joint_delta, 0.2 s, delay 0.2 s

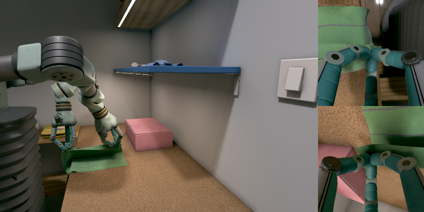R joints 103 21 -119 108 -130 57 125, 540 -20 77, 39 24 -89, -74 66 -15, 0, tips 0 -9 143, 6 3 142, -7 5 143. L joints 96 18 -106 129 -121 74 -64, 338 -19 76, 1 -24 -97, -92 -39 9, 1, tips 0 9 143, 8 -3 143, -7 -3 143. Torso joints 306. Base. Camera 461 -870 385, 30 94 -17, 95 -31 1

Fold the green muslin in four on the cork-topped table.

R484547474515471472497508t500515491i480490485m521487484 L470437493450473497523507t500485491i478511484m522511484 B500500500
